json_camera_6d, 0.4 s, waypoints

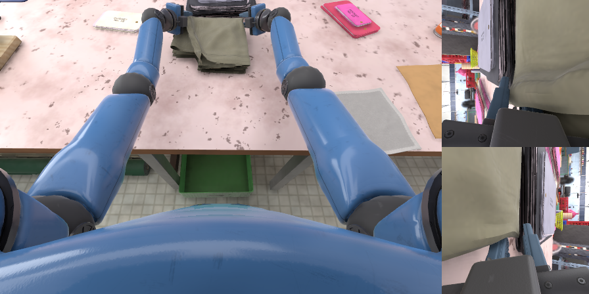R 99 -549 778, -45 -53 72, -20 -72 -66, 24. L -140 -554 775, 40 -57 72, -17 72 67, 20. Base. Head 0 64. Camera 527, 0 -43 -90
{"right": {"position": [0.099, -0.549, 0.778], "rotation": [-0.872, 0.439, -0.217, -0.199, -0.723, -0.661], "gripper": 0.024}, "left": {"position": [-0.140, -0.554, 0.775], "rotation": [0.901, 0.392, -0.188, -0.173, 0.720, 0.673], "gripper": 0.020}, "base": [0.000, 0.000, 0.000], "head": [0.000, 1.121]}

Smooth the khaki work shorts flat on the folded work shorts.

{"right": {"position": [0.104, -0.546, 0.773], "rotation": [-0.865, 0.451, -0.220, -0.192, -0.703, -0.685], "gripper": 0.024}, "left": {"position": [-0.145, -0.550, 0.767], "rotation": [0.887, 0.415, -0.200, -0.164, 0.691, 0.704], "gripper": 0.034}, "base": [0.000, 0.000, 0.000], "head": [0.000, 1.120]}
